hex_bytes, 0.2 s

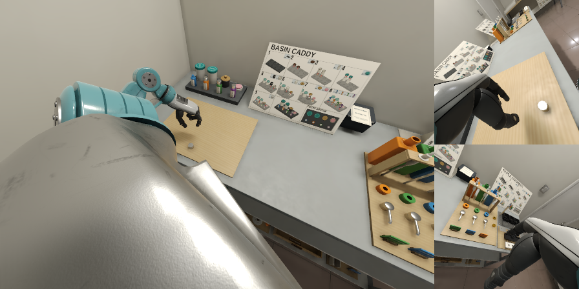R 547 277 -173, 0 100 0, 83 0 56, 96, tips 15 -12 123, 21 106 124, 4 106 125. L -106 442 403, 0 100 1, -100 0 -9, 21, tips 15 -22 124, 15 -72 125, 6 -43 74. Base. Camera 538, 0 82 57, 100 0 0

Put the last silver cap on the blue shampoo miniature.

8008008008008008000008008008008008008008008008009948538DB7FE80598CC9F800800800800800800800800800800800800
